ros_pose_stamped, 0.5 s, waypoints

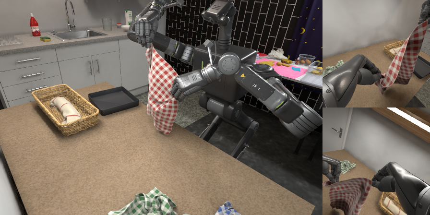R 481 -71 410, 24 25 -94, 92 23 30, 0, tips 15 43 125, 21 54 126, 5 46 125, -12 47 121, -28 49 110. L 474 88 261, -11 -62 -78, -97 23 -4, 0, tips 18 -42 125, 22 -54 127, 4 -48 126, -13 -47 121, -28 -49 109. Base. Camera 1006 583 603, -59 -64 -50, -75 66 4
right_pose: {position: {x: 0.4805, y: -0.0713, z: 0.4100}, orientation: {x: 0.594, y: 0.785, z: 0.176, w: 0.022}}
right_gripper: {position: 0.0000}
right_thumb: {thumb_x: 0.0154, thumb_y: 0.0433, thumb_z: 0.1249}
right_index: {index_x: 0.0212, index_y: 0.0538, index_z: 0.1262}
right_middle: {middle_x: 0.0046, middle_y: 0.0464, middle_z: 0.1252}
right_ring: {ring_x: -0.0124, ring_y: 0.0466, ring_z: 0.1212}
right_little: {little_x: -0.0280, little_y: 0.0492, little_z: 0.1096}
left_pose: {position: {x: 0.4745, y: 0.0884, z: 0.2614}, orientation: {x: 0.577, y: -0.745, z: 0.222, w: 0.249}}
left_gripper: {position: 0.0000}
left_thumb: {thumb_x: 0.0175, thumb_y: -0.0423, thumb_z: 0.1250}
left_index: {index_x: 0.0223, index_y: -0.0536, index_z: 0.1266}
left_middle: {middle_x: 0.0035, middle_y: -0.0477, middle_z: 0.1261}
left_ring: {ring_x: -0.0129, ring_y: -0.0467, ring_z: 0.1212}
left_little: {little_x: -0.0278, little_y: -0.0490, little_z: 0.1092}
base: {forward: 0.0000, left: 0.0000, turn_left: 0.000}

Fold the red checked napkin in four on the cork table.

right_pose: {position: {x: 0.4861, y: -0.0546, z: 0.4363}, orientation: {x: 0.599, y: 0.775, z: 0.196, w: 0.038}}
right_thumb: {thumb_x: 0.0164, thumb_y: 0.0600, thumb_z: 0.1183}
right_index: {index_x: 0.0201, index_y: 0.0427, index_z: 0.1221}
right_middle: {middle_x: 0.0049, middle_y: 0.0423, middle_z: 0.1230}
right_ring: {ring_x: -0.0124, ring_y: 0.0465, ring_z: 0.1212}
left_pose: {position: {x: 0.4771, y: 0.0391, z: 0.2266}, orientation: {x: 0.566, y: -0.698, z: 0.280, w: 0.337}}
left_gripper: {position: 0.0001}
left_thumb: {thumb_x: 0.0170, thumb_y: -0.0585, thumb_z: 0.1189}
left_index: {index_x: 0.0204, index_y: -0.0416, index_z: 0.1225}
left_middle: {middle_x: 0.0050, middle_y: -0.0415, middle_z: 0.1225}
left_ring: {ring_x: -0.0128, ring_y: -0.0476, ring_z: 0.1211}
left_little: {little_x: -0.0277, little_y: -0.0490, little_z: 0.1093}
base: {forward: 0.0000, left: 0.0002, turn_left: 0.000}
